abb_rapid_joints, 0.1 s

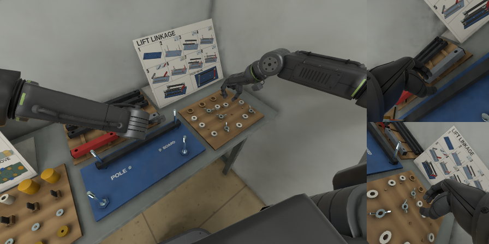R joints 97 79 -104 101 98 -46 -15, 515 -366 121, 1 0 -100, 85 53 0, 20, tips 13 23 104, 20 55 105, 5 55 105, -8 34 55, -17 33 50. L joints 111 8 -129 109 56 -70 129, 510 14 81, 11 2 -99, -96 -26 -11, 26, tips 13 -20 105, 20 -59 105, 6 -59 105, -9 -35 49, -18 -34 44. Torso joints 654. Base. Head -20 50. Camera 125 -29 540, 60 -22 -77, -34 -94 0
T_ROB_R: MoveAbsJ [96.9,78.8,-104.3,100.7,98.4,-45.9,-14.5], vmax, fine, tool0;
T_ROB_R: g_MoveTo 19.6;
T_ROB_R: Set_thumb [12.9,23.0,104.2];
T_ROB_R: Set_index [19.6,55.0,105.1];
T_ROB_R: Set_middle [5.0,55.5,105.3];
T_ROB_R: Set_ring [-7.9,34.3,55.1];
T_ROB_R: Set_little [-17.4,32.6,50.1];
T_ROB_L: MoveAbsJ [111.1,7.7,-129.2,109.2,56.4,-70.3,128.9], vmax, fine, tool0;
T_ROB_L: g_MoveTo 26.2;
T_ROB_L: Set_thumb [12.8,-19.9,104.8];
T_ROB_L: Set_index [19.7,-58.7,105.4];
T_ROB_L: Set_middle [5.8,-58.7,105.4];
T_ROB_L: Set_ring [-8.6,-35.2,48.7];
T_ROB_L: Set_little [-18.2,-34.0,44.5];
Set_torso [654.4];
Set_base [0.0,0.0,0.0];
Set_head [-20.2,49.8];

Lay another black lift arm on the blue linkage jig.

T_ROB_R: MoveAbsJ [96.9,78.7,-104.3,100.6,98.3,-45.9,-14.5], vmax, fine, tool0;
T_ROB_R: g_MoveTo 19.9;
T_ROB_R: Set_thumb [13.0,22.5,104.2];
T_ROB_R: Set_index [19.6,55.1,105.1];
T_ROB_R: Set_ring [-8.0,34.4,54.6];
T_ROB_R: Set_little [-17.7,33.1,49.6];
T_ROB_L: MoveAbsJ [110.1,14.0,-129.2,100.8,55.8,-64.2,116.7], vmax, fine, tool0;
T_ROB_L: g_MoveTo 27.9;
T_ROB_L: Set_thumb [12.9,-18.5,104.8];
T_ROB_L: Set_index [19.6,-59.1,105.4];
T_ROB_L: Set_middle [5.7,-59.2,105.4];
T_ROB_L: Set_ring [-8.7,-34.8,51.4];
T_ROB_L: Set_little [-18.3,-32.8,47.2];
Set_base [0.0,-0.1,0.0];
